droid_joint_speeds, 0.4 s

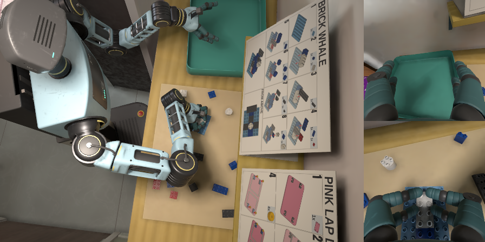R joints 75 31 -114 110 -147 92 42, 459 -173 42, 51 -40 -76, -61 -79 0, 3, tips 19 -10 107, 19 9 106, -19 18 108, -19 -18 108. L joints 17 3 -14 125 -5 -80 82, 576 155 277, 88 -7 -47, -22 -93 -28, 112, tips 19 66 131, 19 -66 131, -19 -66 131, -19 66 131. Torso joints 731. Base. Camera 308 -390 1147, 5 22 -97, 96 -27 -1

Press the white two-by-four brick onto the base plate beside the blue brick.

[-0.04, -0.03, -0.01, -0.07, -0.02, -0.04, 0.00, 1.00, 0.000, 0.036, -0.030, 0.000, -0.055, -0.047, 0.000, -0.049, -0.049, 0.000, 0.051, -0.049, 0.01, 0.00, 0.00, -0.02, 0.00, 0.00, 0.00, 0.00, 0.000, 0.000, 0.000, 0.000, 0.000, 0.000, 0.000, 0.000, 0.000, 0.000, 0.000, 0.000, -0.001, 0.000, 0.000, 0.000]
